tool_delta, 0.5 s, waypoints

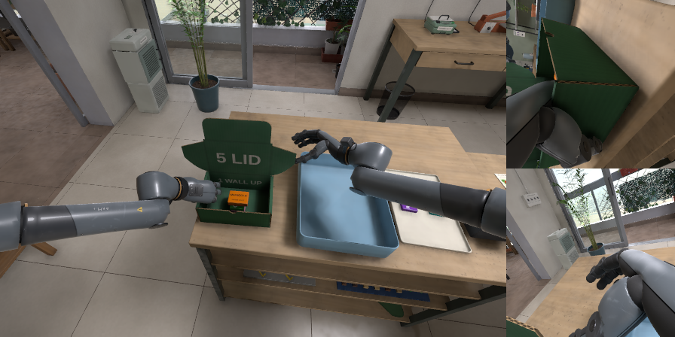R 143 515 536, -84 53 8, 6 -5 100, 73, tips 17 2 124, 28 91 125, 6 92 125, -17 93 121. L -150 636 446, -3 80 60, -100 -7 3, 4, tips 16 -35 123, 24 -54 123, 6 -55 124, -13 -56 120. Base. Head 0 49. Camera 1438, 0 75 66, 100 0 0

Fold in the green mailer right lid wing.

R512479529501505507502t500498500i500502500m500501500r500500500 L508501510499501500496t506468485i499514493m500508496r500503498 B500500500
